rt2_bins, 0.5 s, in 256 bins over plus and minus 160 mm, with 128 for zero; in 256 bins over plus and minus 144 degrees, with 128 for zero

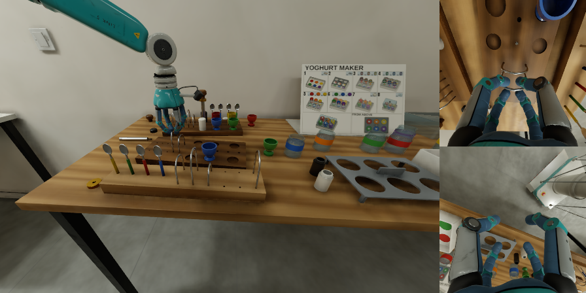R 388 -299 192, 1 1 -100, -2 100 1, 59, tips 0 -36 123, 36 0 123, 0 36 123, -36 0 123. L 507 352 90, 1 1 -100, -41 -91 -1, 18, tips 0 16 123, 15 0 123, 0 -15 123, -15 0 123. Base. Head 24 30. Camera 159 37 284, 79 35 -50, 41 -91 0

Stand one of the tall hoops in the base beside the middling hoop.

0 128 128 128 128 128 128 135 128 128 128 128 128 128 128 128 128 128 128 128 128 126 145 128 128 128 206 128 130 128 130 128 128 128 126 128 126 128 128 128 128 128 128 128
